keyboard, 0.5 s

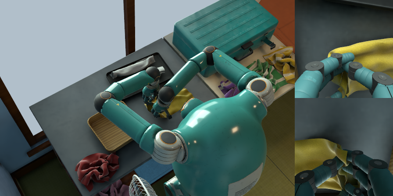R 93 1624 909, -10 98 14, -86 -2 -51, 0, tips 0 -8 145, 12 2 146, -12 4 147. L 49 1623 982, -3 100 -1, 83 2 56, 0, tips 0 3 142, 12 8 142, -12 -6 147. Base. Camera 2466, 2 85 52, 100 -2 0

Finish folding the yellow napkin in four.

R> a16 f28 s10 j1 L> a16 f29 s9
